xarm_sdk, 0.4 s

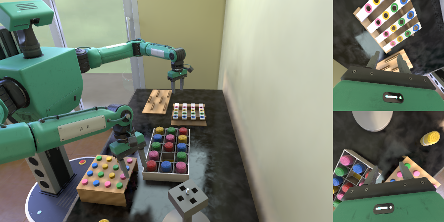R 602 -238 130, 22 -15 -96, -57 -82 -1, 63. L 605 392 150, 0 0 -100, -58 -82 0, 53. Base. Camera 873 -715 684, -25 82 -51, 96 28 -4
right.set_servo_cartesian([601.5, -237.6, 130.0, -179.7, -15.6, -34.9])
right.set_gripper_position(485)
left.set_servo_cartesian([605.2, 392.3, 149.6, 179.9, -0.1, -35.2])
left.set_gripper_position(407)
base.move(0.0, 0.0, 0.0)

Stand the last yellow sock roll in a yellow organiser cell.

right.set_servo_cartesian([578.8, -337.3, 129.3, -180.0, -6.9, -35.2])
left.set_servo_cartesian([605.2, 393.0, 149.6, 179.9, -0.1, -35.2])
base.move(0.0, 0.1, 0.0)
